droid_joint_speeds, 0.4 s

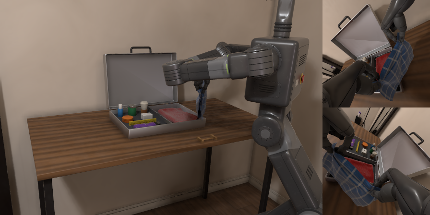R joints 72 71 -72 120 75 -58 17, 427 -242 201, 0 0 -100, 83 57 0, 0, tips 14 38 125, 24 49 125, 7 53 126, -10 43 56, -22 42 51. L joints 77 6 -83 117 42 -106 93, 353 -78 201, 0 0 -100, -99 13 0, 0, tips 15 -40 125, 23 -54 125, 7 -53 126, -10 -43 56, -22 -42 51. Torso joints 355. Base. Camera -260 1251 560, 52 -80 -30, -83 -55 4

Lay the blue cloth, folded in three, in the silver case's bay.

[0.00, -0.15, 0.04, -0.67, 0.79, -0.04, -1.45, 0.99, 0.000, 0.000, 0.000, 0.000, 0.000, 0.000, 0.000, 0.000, 0.000, 0.000, 0.000, 0.000, 0.000, 0.000, 0.000, 0.35, -0.61, -0.34, -0.54, 0.33, 0.06, 0.70, 1.00, 0.000, 0.000, 0.000, 0.000, 0.000, 0.000, 0.000, 0.000, 0.000, 0.000, 0.000, 0.000, 0.000, 0.000, 0.000, 0.001, 0.000, 0.000, 0.000]
